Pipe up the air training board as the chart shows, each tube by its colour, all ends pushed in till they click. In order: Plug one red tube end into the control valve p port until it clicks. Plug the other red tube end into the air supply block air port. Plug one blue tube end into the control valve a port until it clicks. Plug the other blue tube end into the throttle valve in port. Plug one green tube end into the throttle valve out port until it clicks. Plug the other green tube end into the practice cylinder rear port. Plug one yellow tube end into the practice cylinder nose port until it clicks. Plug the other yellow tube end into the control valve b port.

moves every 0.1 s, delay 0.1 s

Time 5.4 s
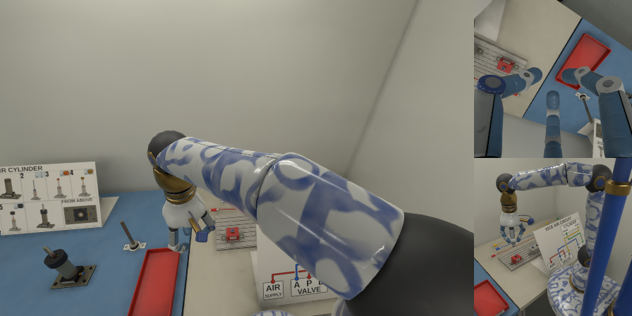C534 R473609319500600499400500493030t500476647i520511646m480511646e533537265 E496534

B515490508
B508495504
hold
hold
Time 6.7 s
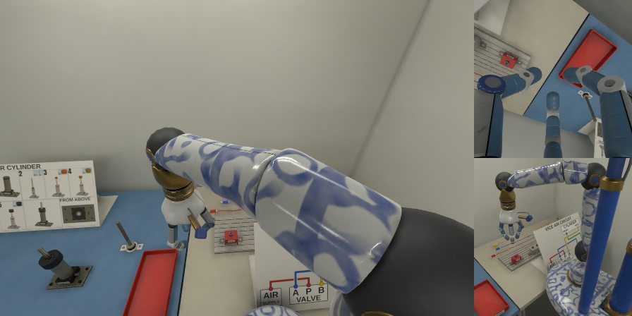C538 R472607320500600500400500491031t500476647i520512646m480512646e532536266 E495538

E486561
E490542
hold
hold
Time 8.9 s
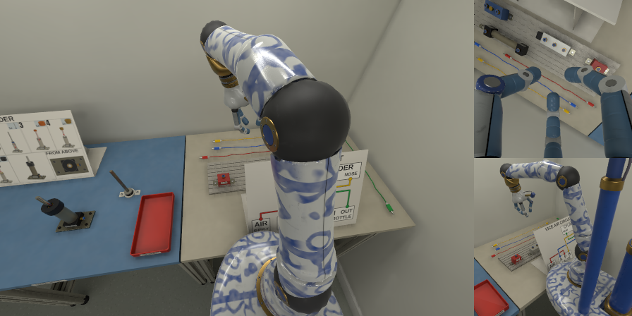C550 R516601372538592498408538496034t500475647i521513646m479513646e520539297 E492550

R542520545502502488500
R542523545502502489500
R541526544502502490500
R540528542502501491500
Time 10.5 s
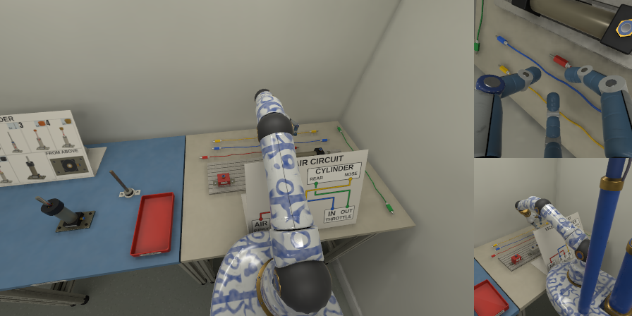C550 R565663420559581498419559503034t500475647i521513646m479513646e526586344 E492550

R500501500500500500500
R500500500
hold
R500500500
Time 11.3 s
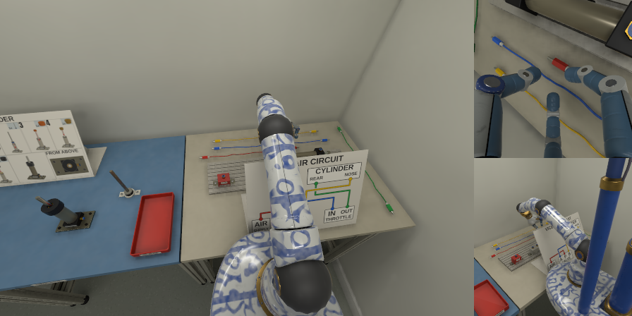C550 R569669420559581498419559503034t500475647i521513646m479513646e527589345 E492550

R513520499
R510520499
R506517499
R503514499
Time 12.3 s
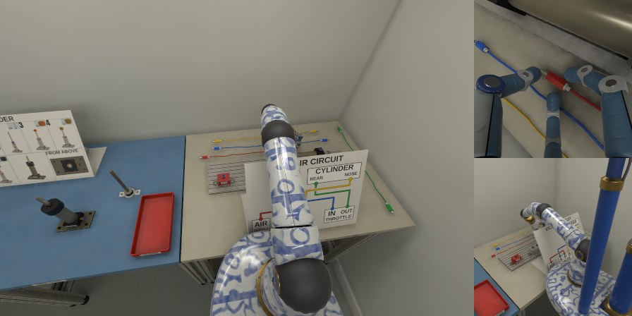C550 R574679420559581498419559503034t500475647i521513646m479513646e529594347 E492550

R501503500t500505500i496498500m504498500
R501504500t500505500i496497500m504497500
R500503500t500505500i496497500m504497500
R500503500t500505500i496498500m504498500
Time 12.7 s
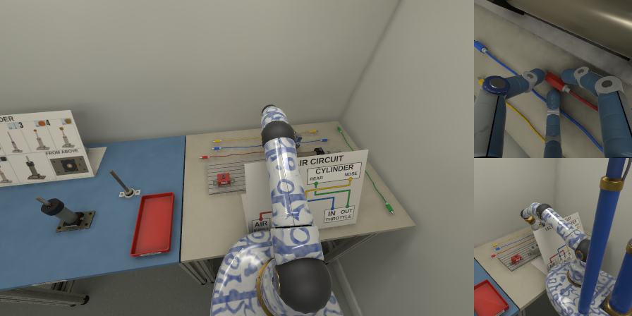C550 R574680420559581498419559503023t500481647i517510646m483510646e530595347 E492550

Rt500505500i496498501m504498501
R501502500t500505500i496499501m504499501
Rt500505500i501502500m499502500
hold
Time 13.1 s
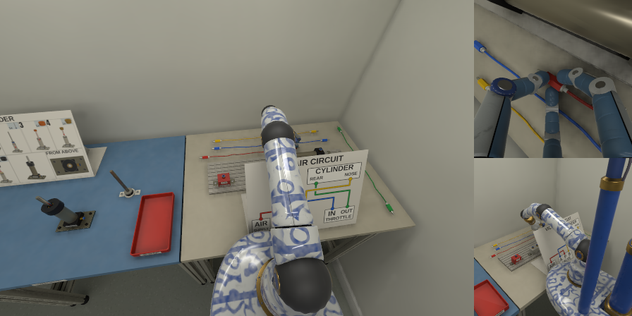C550 R574680420559581498419559503012t500487647i514506647m486506647e530595348 E492550

Rt500505497i491497496m509497496
Rm510495496
R500503500
Rm508497497
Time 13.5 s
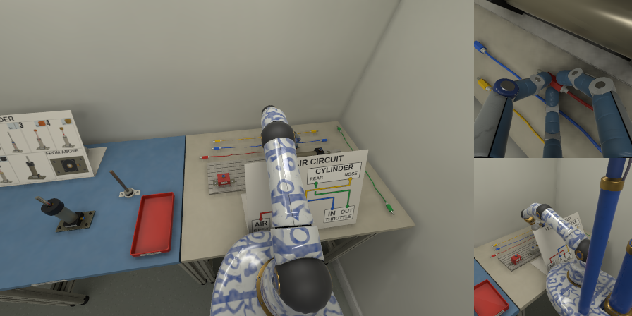C550 R574681420559581498419559503010t500489646i513505646m487506646e530595348 E492550

Rt500505498
Ri493499497m508498497
R501501500
R501499500
R500496500
R500492500i492499497
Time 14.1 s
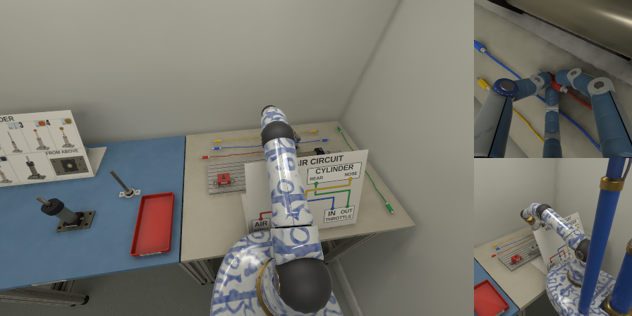C550 R574680420559581498419559503009t500490646i512505646m488505646e530595348 E492550

R500487499i494499497
R500483499t500501499i493498497m507498497
R500480500t500502499i492497496m508497496
R500481500t500503498i491497495m509497495
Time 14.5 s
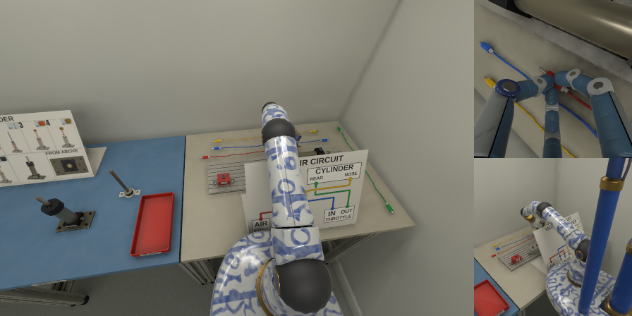C550 R574675420559581498419559503004t500493644i511504645m489504646e529592347 E492550

R501488500i489496495m510496495
Rt500504498i488496494m511496494
Rt500504498i487496494m512495494
Rt500505497i487495492m514495492
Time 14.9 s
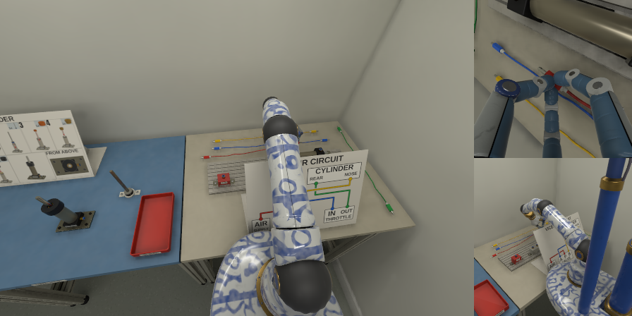C550 R574670420559581498419559503003t500494644i511503645m489503645e530589346 E492550

R499497499500499501500t500506497i486495492m515494492
R496486496498499506500t500506496i485494491m516494491
R492473490494498514500t500507496i484494490m517493490
R485465481491497523500i483493490m518493489
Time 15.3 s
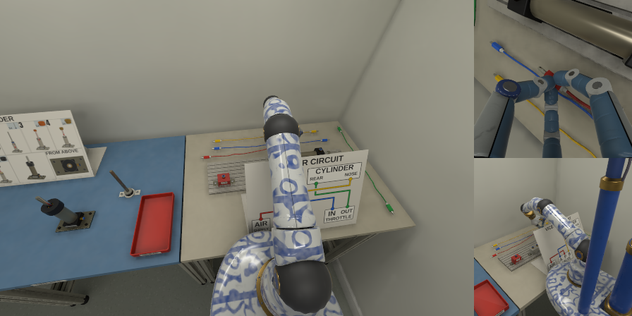C550 R573668419556583498417556501002t500495643i511503645m489503646e531586345 E492550

R478463474489495531500t500508495i482493488m518492488
R474466471488494536500i481492488m519492488
R475472472489494537500
R475476472490495538500
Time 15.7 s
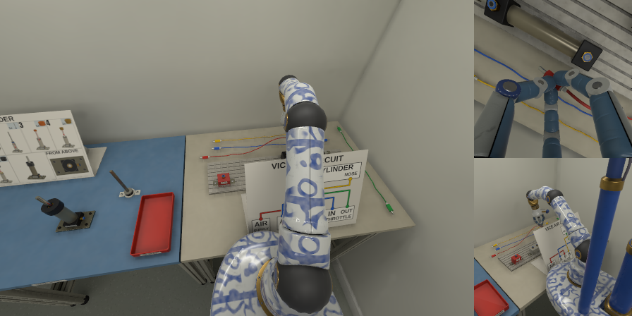C550 R562652407512598485401510488002t500495643i511503645m490503645e547572337 E492550

R475480471491495538500
R474482469492494538500
R472485468493494537500e528501491
R470490467494496536500e525500490
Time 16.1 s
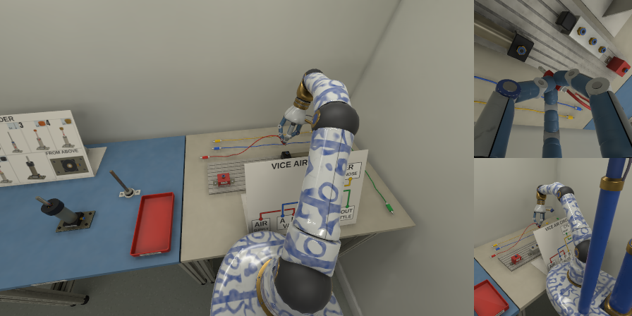C550 R549643394462588472412456481001t500496643i511503645m489503645e560570332 E492550

R470496467495497533500
R476506473496497527500
R485514483497498518500
R492512491498500510500
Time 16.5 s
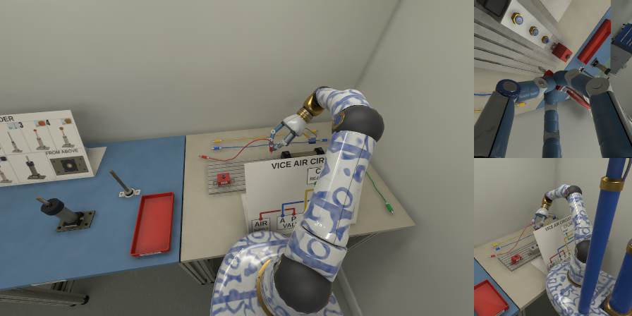C550 R536643381431563465439423481001t500496643i511503645m489503645e568572330 E492550

R497504496499500504500
R499500499
hold
R500502499
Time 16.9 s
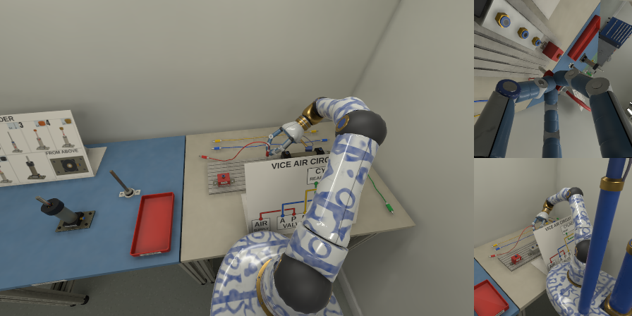C550 R535645380427559464444419482001t500496643i511503645m489503645e569573330 E492550

R499510492501500500500
R497518487502500499500
R497520486
R497519488501499499500
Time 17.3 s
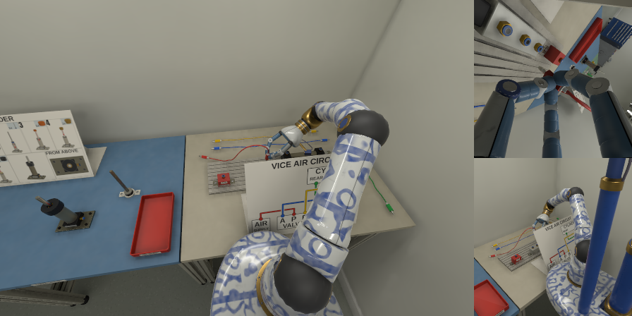C550 R534650376428559465443420481001t500496643i511503645m489503645e570572329 E492550

R499515492502499499500
R500510496502499498500
R500505498
hold
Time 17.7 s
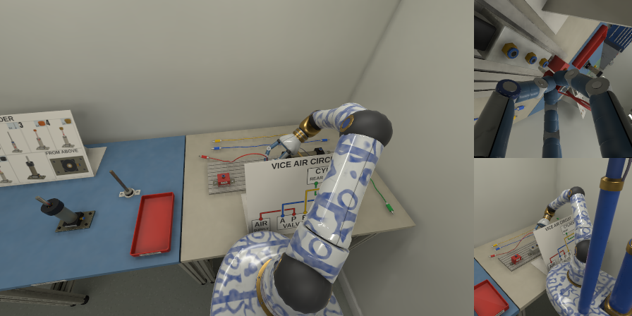C550 R534656373429561465442421479001t500496643i511503645m490503645e571572328 E492550

hold
R500500500
hold
R500503500
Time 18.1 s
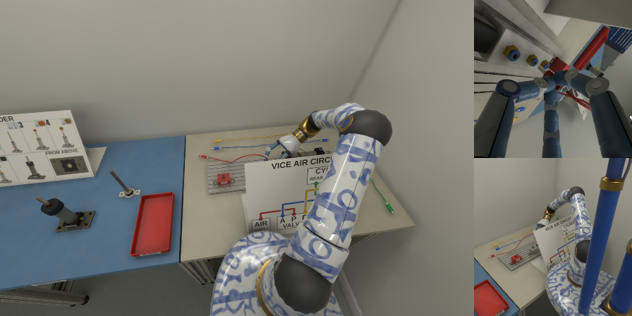C550 R534656373429562465442421479001t500496642i511502645m489503645e570572328 E492550

R501505499
R500505500
R499505500
R498505500
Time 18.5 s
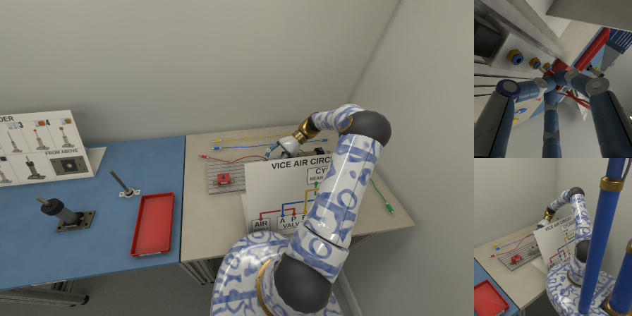C550 R534658373429562465442421479001t500496642i511502645m489503645e571573329 E492550

R498505500
R499504500
R500505500
R500506500
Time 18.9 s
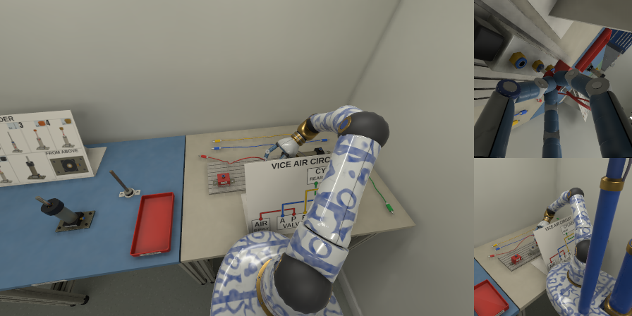C550 R533660373429562465442421479001t500496642i510503645m489503646e571574330 E492550

R500507500
hold
hold
hold
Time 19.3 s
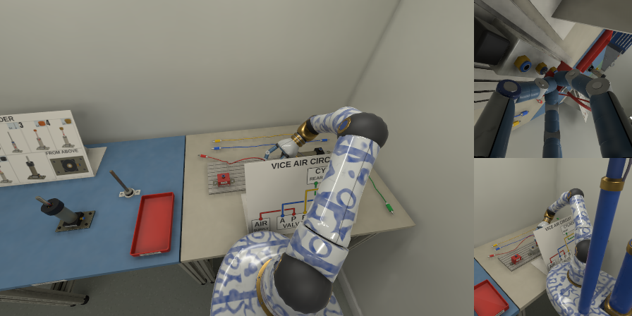C550 R533661373429561465442421479001t500497642i510504645m490504646e571575330 E492550

hold
R499502500t500506497
R499500500500500499500t500502499i486494491m514494491
R498499499503500493500t500492502i496500497m503500497
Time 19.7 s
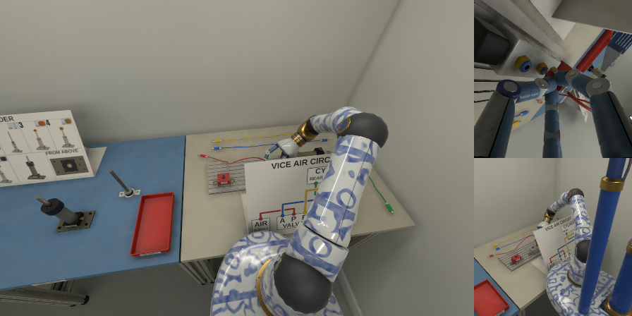C550 R533661373429561465442421479001t500497642i510504645m490504646e571575330 E492550

R496496498507500485500t500484504i506506500m494506500
R495493497512500476500t500484504i508507501m492507501
R493490497515500468500i509508503m491508503
R492487497517500465500i506507502m494506502
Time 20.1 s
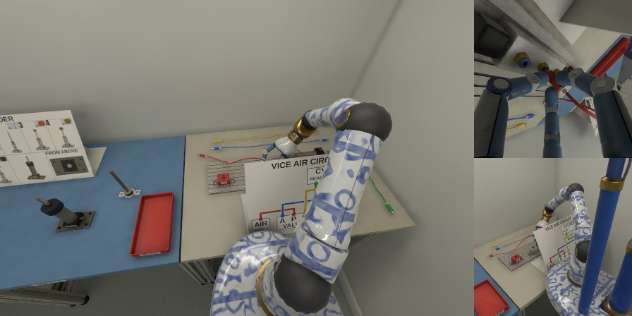C550 R532660372449582474424443470021t500481646i516508645m484508646e558557322 E492550

R493487497517500465500i502502501m498502501
R495488497515500470500i499499500m500499500
R495489498512500476500
R497493500506500486500m501499500
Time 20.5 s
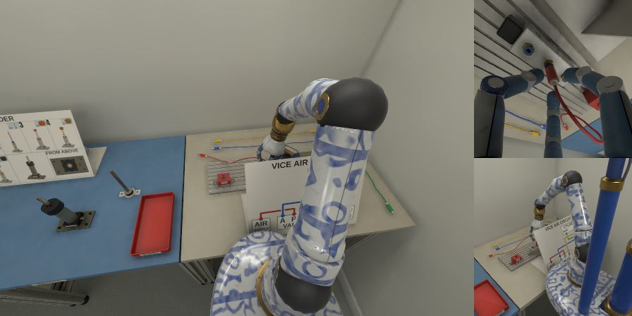C550 R532657372488599494408487462028t500479647i520512647m481512647e543545311 E492550

R499497501502500495500
hold
hold
R500500498t500503500i498499500m503498500
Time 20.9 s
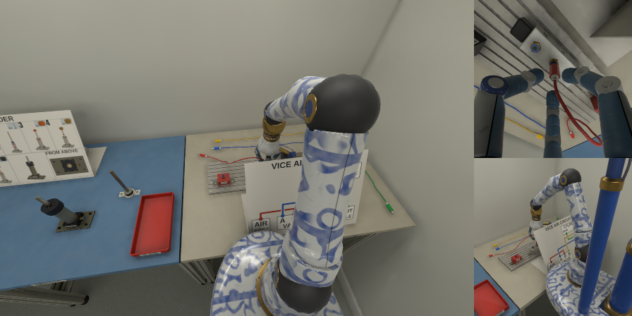C550 R531655372500600500408500462026t500479647i518511647m481511647e538543308 E492550

R500501498t500505500i496498500m505497500
Rt500505500i496497500m505497500
Rt500505500i495497500m505497500
R500500500t500505500i495497500m505497500
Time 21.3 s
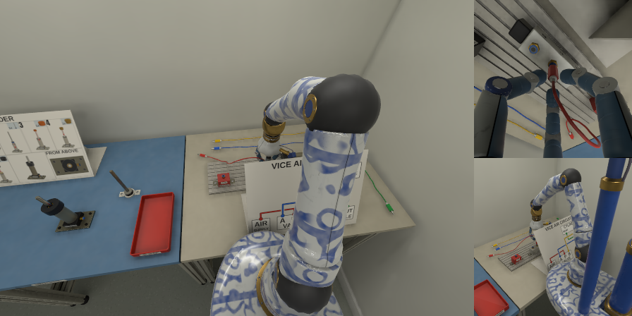C550 R531655371500600500408500462018t500483647i515509647m485508647e538542308 E492550

R500501499t500505500i495497500m505497500
Rt500505500i495497500m506497500
R500501500t500505500i495497500m506497499
R500503501t500505500i495497500m506497499
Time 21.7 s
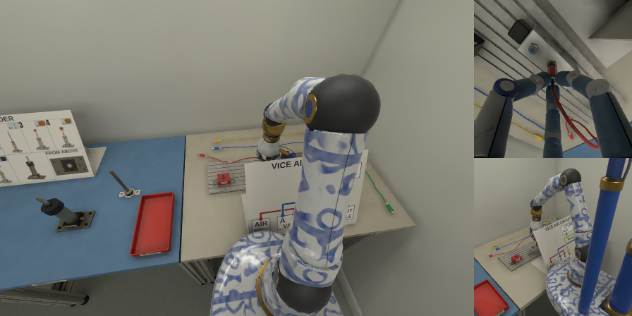C550 R531655371500600500408500462004t500490647i509505647m492505647e538542308 E492550

R500505500t500501500i498499499m502499499
R501508500t500507496i490494494m510494494
R501510500t500514492i482490488m518489488
R501510500t500518490i477487484m523487484
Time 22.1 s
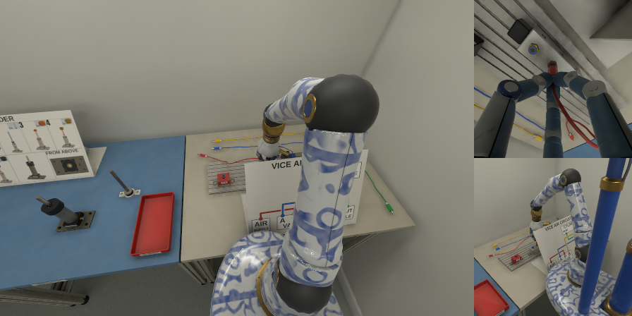C550 R531657372500600500408500462001t500491647i508504647m493504647e538543309 E492550

R500511499t500514493i482490489m518489489
R500509499t500515492i481490488m519489488
R500510499t500510495i486493492m514492492
Rt500507497i490496496m509495496
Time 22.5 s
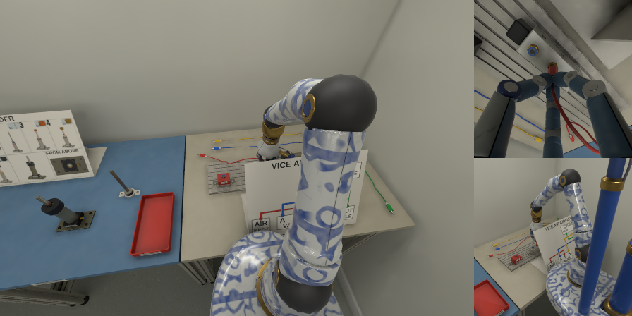C550 R531658372500600501408500462001t500491647i508504647m493504647e538543310 E492550

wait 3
R501505499
R501500499t500502498i495498497m504498497
R501488499t500493499i505504499m494503499
R499474500t500486499i512508499m487508499
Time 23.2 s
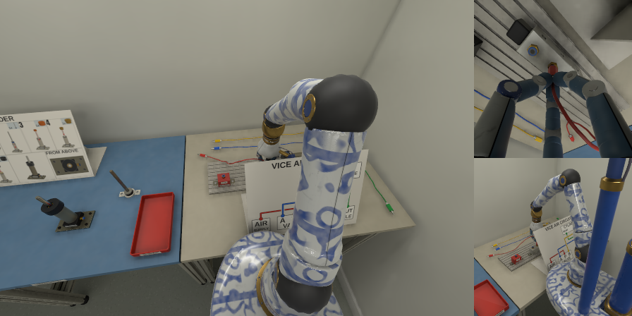C550 R531657371500600500408500462002t500490647i508504647m492504647e538543308 E492550

R489459506t500485500i514508500m486509500
R478455514i510506501m490506501
R463468523500501500500t500497500
R454484528500505501500
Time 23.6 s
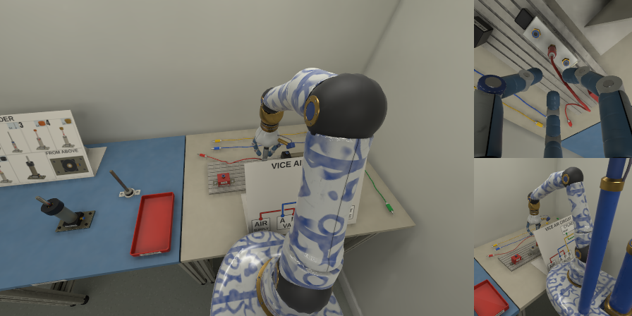C550 R525640376500600500407500462032t500475646i521512647m480512647e535541305 E492550

R459495525499517504500
R470500518499529507500
R479502513499534508500
R481503512498535508500
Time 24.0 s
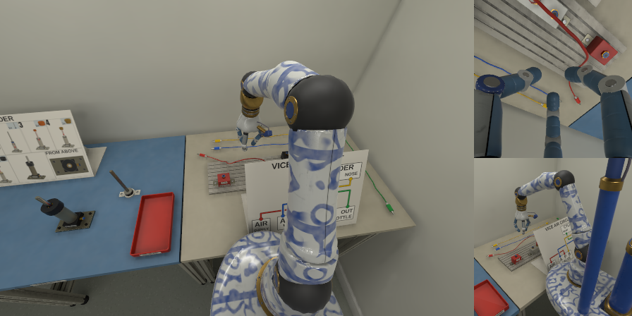C550 R508638385494600500400494492033t500475646i522513647m479512647e531546313 E492550

R483503511497535508500
R485503510497535508500
R485504509495535508500
R486505509494534508500
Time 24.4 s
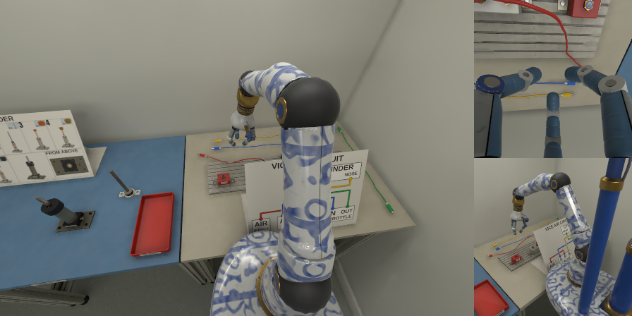C550 R501640390483599501412484545033t500475646i522513647m479512647e528548316 E492550

R486505509493534508500
R487505508493534509500
R487504508492533508500
R488505507490533508500e493505506
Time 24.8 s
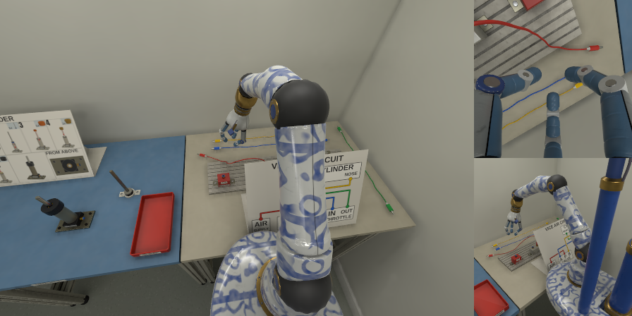C550 R494642394472596502448483584033t500475646i522513647m479512647e527551319 E492550

R488506507489533509500
R487506508489533509500
R488507508488532509500
R488508507487532508500
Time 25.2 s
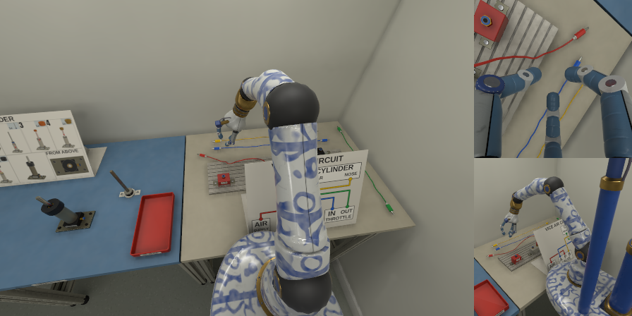C550 R489644396463593502491494599033t500475646i522513647m479512647e525553322 E492550

R488509506486532508500
R488509506485531509500
R489509507484530509500
R489510507483530509500
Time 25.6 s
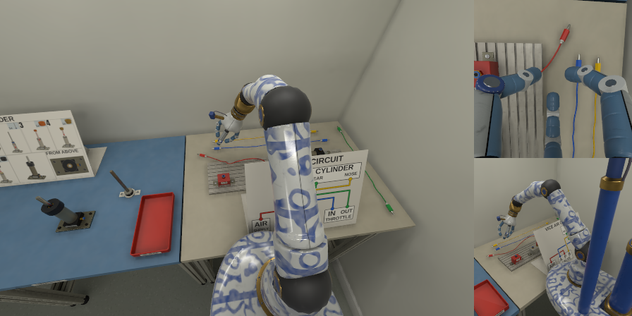C550 R483648399453588503537517591033t500475646i522513647m479512647e523557325 E492550

R488512506483530509500
R489513506482529509500
R489515506481528509500
R489517506480528509500
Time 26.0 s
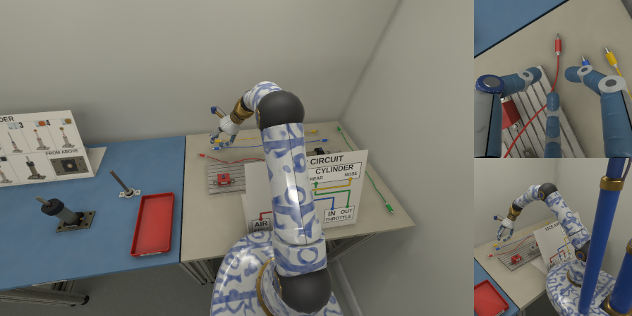C550 R478653403442581503570548553033t500475646i522513647m479512647e522563331 E492550

R490518505481526508500
R492518503482523507500
R494518502485519507500
R496515501489515505500
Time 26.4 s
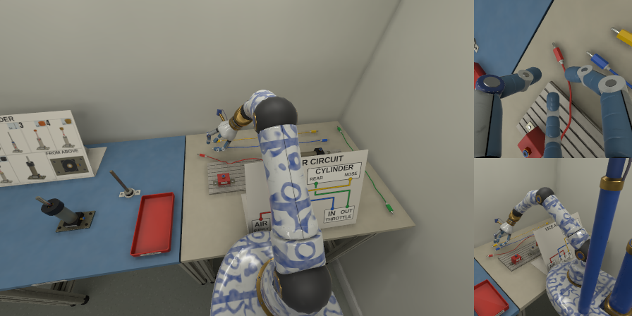C550 R473661405434575504575565508033t500475646i522513647m479512647e522570335 E492550

R498508500494508503500
R500502500498502501500
R501500500
hold
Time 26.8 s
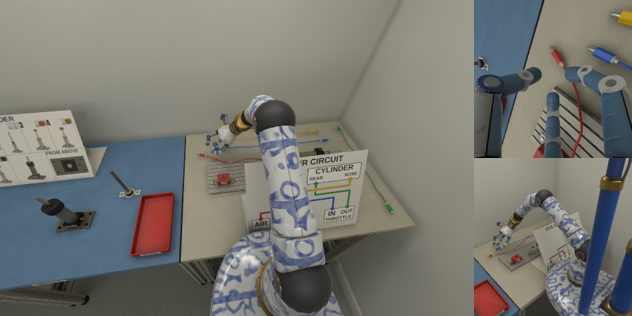C550 R472664405432573504573568495033t500475646i522513647m479512647e522571336 E492550

R498500500
R491505501500501500500
R483512501500502500500
R478516502500503500500
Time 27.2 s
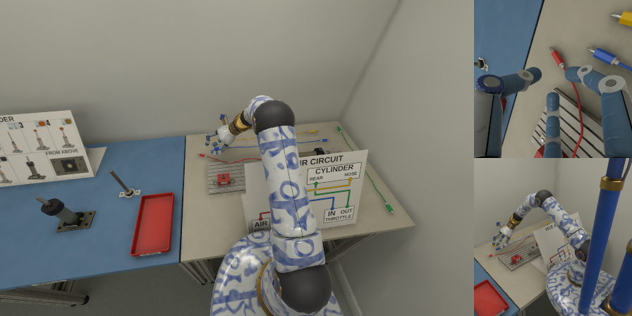C550 R471665405432573505573568495033t500475646i522513647m479512647e521572337 E492550

R477518501500503500500
R481518501501503500500
R485518501501503500500
R490516501
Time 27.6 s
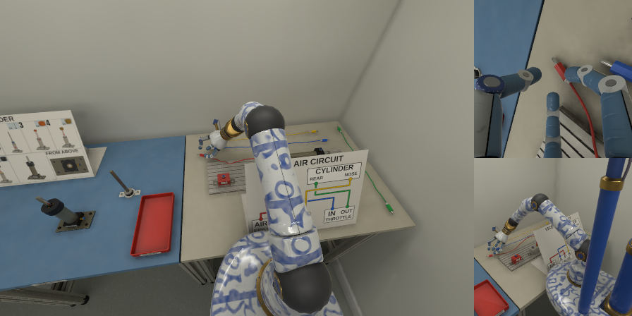C550 R461674406432573508573568491033t500475646i522513647m479512647e516578339 E492550

R495514500
R499508500
hold
hold
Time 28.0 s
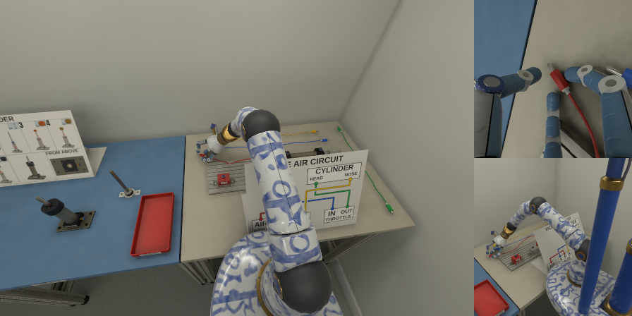C550 R459679406432573509573568491033t500475646i522513647m479512647e515580340 E492550

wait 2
R500501500t500502501i497498500m503498500
R500503500t500504501i495497500m505497500
R500503500t500505500
R500502500t500506500i495497500m505497500
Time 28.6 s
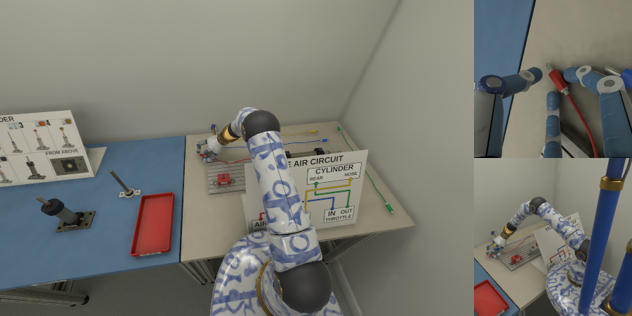C550 R459680406432573509573568491027t500478647i519511647m482510647e515581340 E492550

R500502500t500506500i495497500m505497500
Rt500505500i495497500m505497500
R500501500t500506500i495498500m505498500
R500501500t500506500i499501500m501501500
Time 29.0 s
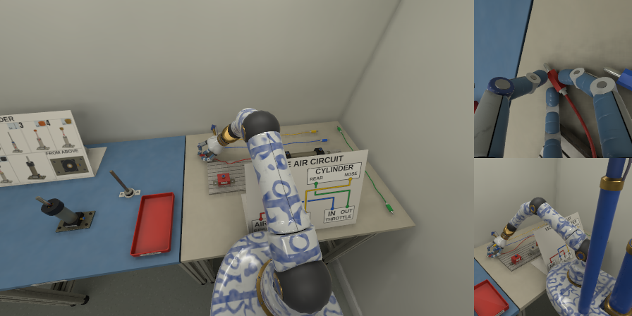C550 R459680406432573509573568491015t500485647i514507647m486507647e515581340 E492550

Rt500506500m500501499
R500501500t500506500
Rt500502499i497500499m502500499
Rt500505497i490496496m510496496
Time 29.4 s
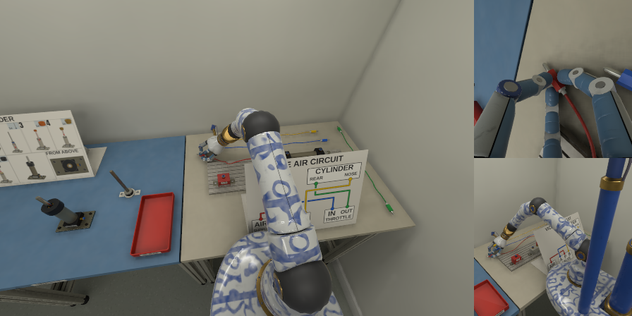C550 R459680406432573509573568491011t500491648i514507647m486507647e515581341 E492550

hold
Rt500505497
hold
R500497500m507499497
R500492500
